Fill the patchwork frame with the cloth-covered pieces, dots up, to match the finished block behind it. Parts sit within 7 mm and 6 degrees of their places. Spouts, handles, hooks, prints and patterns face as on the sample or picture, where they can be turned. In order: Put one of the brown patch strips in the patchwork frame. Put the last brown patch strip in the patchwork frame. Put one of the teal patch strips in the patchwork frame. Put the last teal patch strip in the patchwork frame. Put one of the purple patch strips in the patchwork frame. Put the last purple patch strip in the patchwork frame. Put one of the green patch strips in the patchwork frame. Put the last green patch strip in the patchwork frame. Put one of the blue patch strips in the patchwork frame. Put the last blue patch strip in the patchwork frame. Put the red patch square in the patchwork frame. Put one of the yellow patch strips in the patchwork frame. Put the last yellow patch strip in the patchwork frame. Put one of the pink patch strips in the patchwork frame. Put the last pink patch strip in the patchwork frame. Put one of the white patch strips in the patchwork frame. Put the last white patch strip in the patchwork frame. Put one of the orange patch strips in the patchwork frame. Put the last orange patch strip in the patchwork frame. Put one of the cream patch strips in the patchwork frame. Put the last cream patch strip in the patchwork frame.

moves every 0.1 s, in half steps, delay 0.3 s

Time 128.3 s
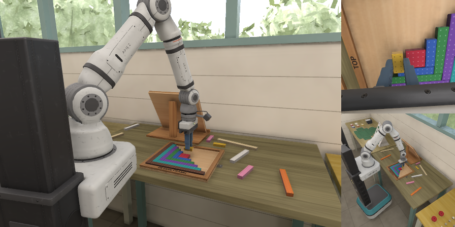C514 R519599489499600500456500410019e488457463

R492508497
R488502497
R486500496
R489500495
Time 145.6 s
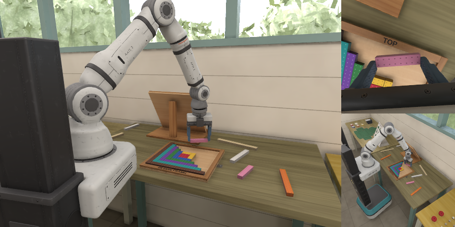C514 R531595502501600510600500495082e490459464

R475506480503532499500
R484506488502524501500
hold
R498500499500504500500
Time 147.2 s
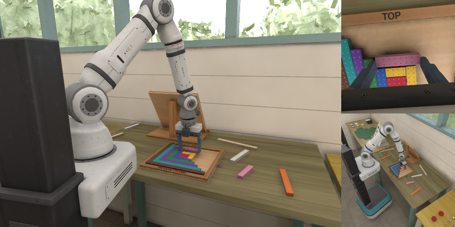C514 R520603492505599511590500457082e489459464

R496500500
R502500501500500500510
R502500501500500500508
hold
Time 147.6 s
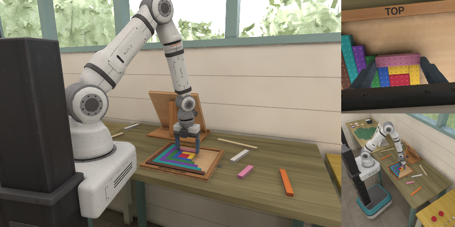C514 R518603491505599511590500457082e489458464

hold
hold
hold
R510480492499502502500
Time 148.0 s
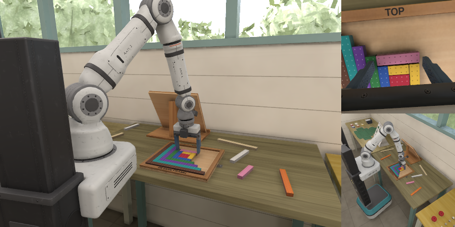C514 R518603492505599511590500457090e489458464

R520462484499504502460
R536460469496508502460
R552472455496508502460
R569484442496508502462
R579490434496510502500
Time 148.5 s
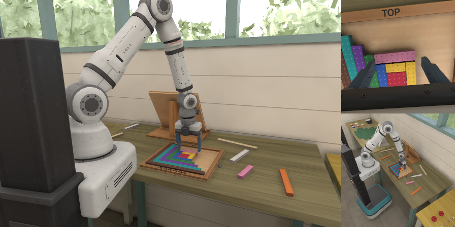C514 R520601491505599511590500456086e488456461

R583494432495510504500
R586496431495510504500
R584496430494510501500
R582492429494510501500
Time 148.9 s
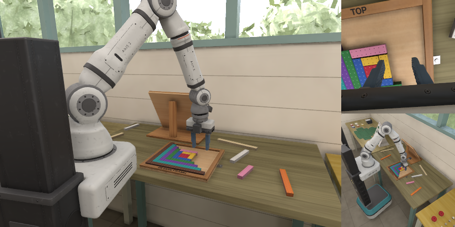C514 R533595479503600508587501450046e493455453

R583486432494508501500
R583482432496508502500
R574480438496510502500
R561482448494510501500
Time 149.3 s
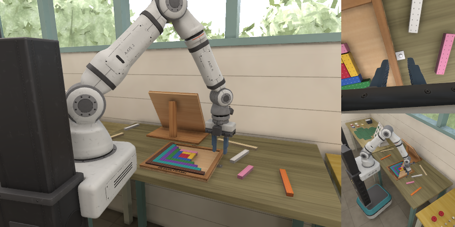C514 R549595466502600505583501445035e501459444

R543488466494508501500
R527494479497506501500
R512498489
R503498495
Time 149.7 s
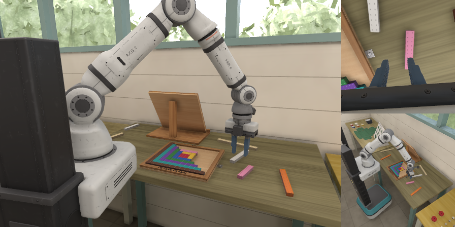C514 R565591453500600502579501439035e506462437

hold
hold
R500518500500502500500
R500538500500504500500
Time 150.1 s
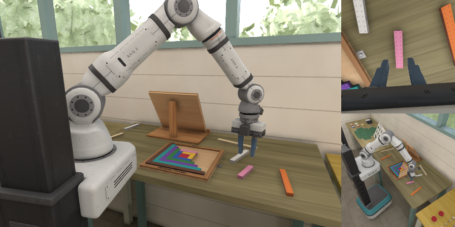C514 R570590449499600500577501436035e508463435

R503560499500506500500
R503568499500506500500
R501560498
R501542498
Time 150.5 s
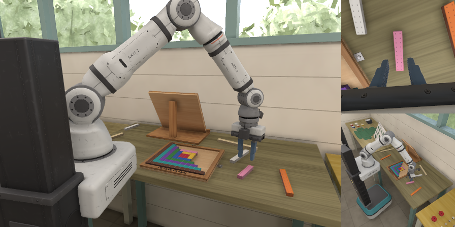C514 R570593449499600500576501435035e509466436

R500522500
R500512500
hold
hold
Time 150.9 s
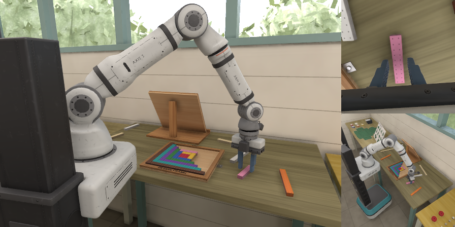C514 R570605449499600500575501433035e515473437

R500498500498500499465
R500500500
R500500500500500500500
hold
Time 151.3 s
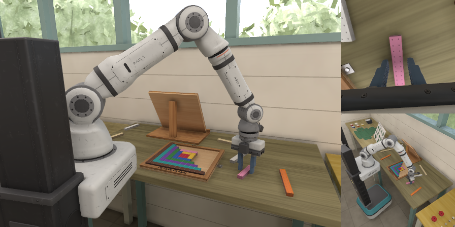C514 R571607449499600500575501433035e516474437

R500500500
hold
hold
hold
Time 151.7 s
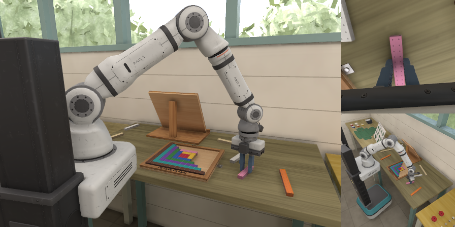C514 R570607449500600500575500434019e516474437

R500488500
R497476501
R492466505500498500500
R481462512500494500500
R465462525500490500500
R448468538500488500500
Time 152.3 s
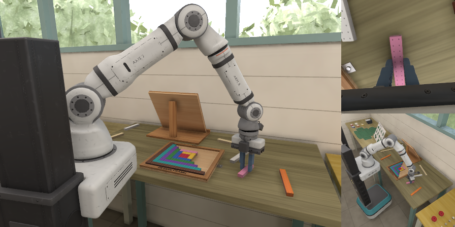C514 R571606449500600500575500434019e515472437

R431476549500488500500
R423484555499488502500
R418490559500488500500
R418496559502486501500
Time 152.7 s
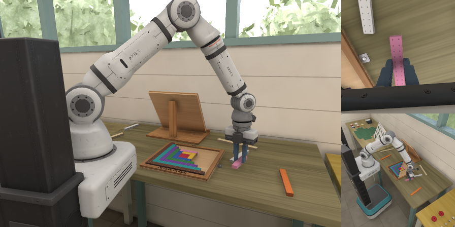C514 R565598452500600500578500437019e508465439

R418502559502486501500
R421504559502488501500
R428508551499488502500
R439508544499488502500
